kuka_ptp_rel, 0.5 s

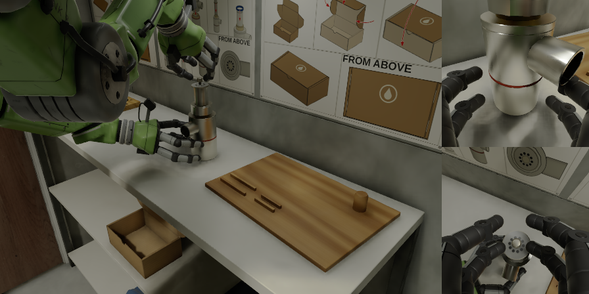R joints -22 -21 54 76 147 81 -99, 589 -40 220, 67 9 -73, 14 -99 0, 24, tips 18 -20 147, 18 20 146, -18 20 147, -18 -20 147. L joints -6 3 17 38 114 -52 -16, 572 -24 40, 60 -75 -27, -78 -62 0, 75, tips 18 46 146, 18 -45 146, -18 -45 146, -18 47 146. Torso joints 848. Base. Camera -93 -475 426, 78 44 -45, 48 -88 -3

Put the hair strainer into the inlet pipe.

R: PTP_REL {A1 5.26, A2 -8.61, A3 6.86, A4 8.82, A5 1.02, A6 8.04, A7 -9.18}
R: GRIP(32.6)
R: SET_thumb({thumb_x 0.0, thumb_y -3.1, thumb_z 0.0})
R: SET_index({index_x 0.0, index_y 3.4, index_z 0.0})
R: SET_middle({middle_x 0.0, middle_y 2.8, middle_z 0.0})
R: SET_ring({ring_x 0.0, ring_y -2.8, ring_z 0.0})
L: PTP_REL {A1 7.64, A2 -19.90, A3 21.57, A4 12.32, A5 -26.96, A6 -6.69, A7 29.10}
L: GRIP(89.9)
L: SET_thumb({thumb_x 0.0, thumb_y 3.8, thumb_z 0.0})
L: SET_index({index_x 0.0, index_y -4.2, index_z -0.1})
L: SET_middle({middle_x 0.0, middle_y -4.6, middle_z -0.1})
L: SET_ring({ring_x 0.0, ring_y 3.3, ring_z -0.1})
